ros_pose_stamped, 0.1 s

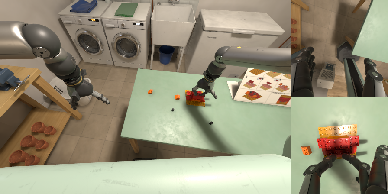R 562 -383 892, 1 0 -100, -16 -99 0, 13, tips 0 -16 145, 23 98 134, 0 14 146, -23 103 129. L 421 242 1059, 0 0 -100, 0 -100 0, 126, tips 0 76 145, 23 -74 147, 0 -74 147, -23 -74 147. Base. Camera 127 -4 1528, 56 -2 -83, -4 -100 0
right_pose: {position: {x: 0.5621, y: -0.3828, z: 0.8924}, orientation: {x: -0.997, y: 0.083, z: -0.002, w: 0.002}}
right_gripper: {position: 0.0129}
right_thumb: {thumb_x: 0.0000, thumb_y: -0.0164, thumb_z: 0.1446}
right_index: {index_x: 0.0230, index_y: 0.0976, index_z: 0.1335}
right_middle: {middle_x: 0.0000, middle_y: 0.0142, middle_z: 0.1463}
right_ring: {ring_x: -0.0230, ring_y: 0.1027, ring_z: 0.1289}
left_pose: {position: {x: 0.4214, y: 0.2419, z: 1.0594}, orientation: {x: -1.000, y: 0.000, z: 0.001, w: 0.000}}
left_gripper: {position: 0.1261}
left_thumb: {thumb_x: 0.0000, thumb_y: 0.0757, thumb_z: 0.1449}
left_index: {index_x: 0.0230, index_y: -0.0740, index_z: 0.1465}
left_middle: {middle_x: 0.0000, middle_y: -0.0740, middle_z: 0.1465}
left_ring: {ring_x: -0.0230, ring_y: -0.0740, ring_z: 0.1466}
base: {forward: 0.0000, left: 0.0000, turn_left: 0.000}

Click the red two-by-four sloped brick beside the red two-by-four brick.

right_pose: {position: {x: 0.5620, y: -0.3828, z: 0.8842}, orientation: {x: -0.997, y: 0.083, z: -0.003, w: 0.002}}
right_gripper: {position: 0.0140}
right_thumb: {thumb_x: 0.0000, thumb_y: -0.0172, thumb_z: 0.1448}
right_index: {index_x: 0.0230, index_y: 0.1000, index_z: 0.1312}
right_middle: {middle_x: 0.0000, middle_y: 0.0147, middle_z: 0.1460}
right_ring: {ring_x: -0.0230, ring_y: 0.1024, ring_z: 0.1292}
left_pose: {position: {x: 0.4210, y: 0.2422, z: 1.0595}, orientation: {x: -1.000, y: 0.000, z: 0.001, w: 0.000}}
base: {forward: 0.0001, left: 0.0001, turn_left: 0.000}
